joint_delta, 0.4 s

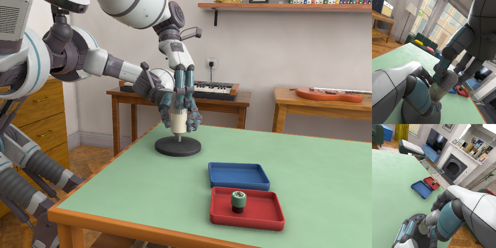R joints -12 140 60 121 92 -101 139, 653 -204 150, 1 1 -100, 36 -93 -1, 41, tips 21 26 153, 30 86 154, 6 88 154. L joints 105 30 -79 129 15 -63 139, 648 -202 79, 15 -89 -44, -99 -17 -1, 39, tips 22 -27 153, 30 -86 154, 5 -88 154. Torso joints 268. Camera 780 -1011 323, -13 95 -29, 99 15 3

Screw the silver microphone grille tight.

R487538491444593450654484t501508499i499496499m500496499 L496499496497497501500485t500464489i499524492m500513496 T501
